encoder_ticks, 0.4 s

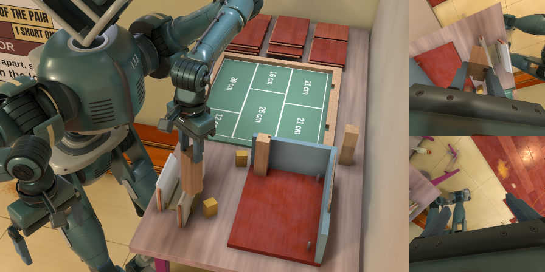R joints 139 79 -114 116 -71 108 -142, 342 -370 239, 0 0 -100, 0 -100 0, 110. L joints 129 10 -105 94 128 -82 -22, 385 -21 249, 0 0 -100, -99 14 0, 35. Torso joints 341. Base. Camera 958 -643 1012, -50 58 -65, 76 65 0
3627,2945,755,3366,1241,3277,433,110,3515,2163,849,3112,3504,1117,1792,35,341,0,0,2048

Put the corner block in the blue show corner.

3627,2946,755,3366,1240,3277,433,110,3543,2262,757,3133,3505,1129,2018,0,341,0,0,2048
